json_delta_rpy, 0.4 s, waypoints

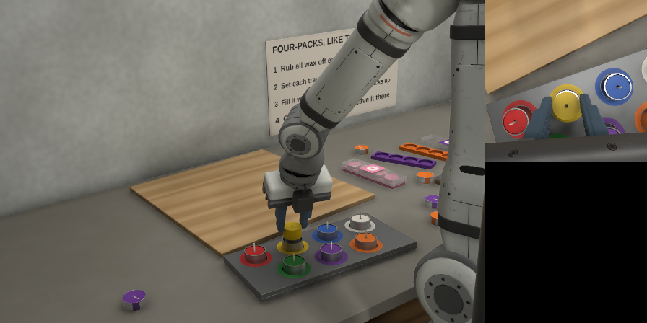R 424 18 68, 38 -14 -91, -34 -94 0, 34. Base. Camera -315 558 529, 81 -48 -35, -53 -84 -6

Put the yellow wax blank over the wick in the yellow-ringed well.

{"arm": {"position": {"x": -0.3, "y": 0.0, "z": -14.6}, "rotation": {"roll": 0.0, "pitch": 0.2, "yaw": 0.5}, "grip": 0.28}, "base": {"forward": 0.3, "left": 0.0, "turn_left": 0.0}}
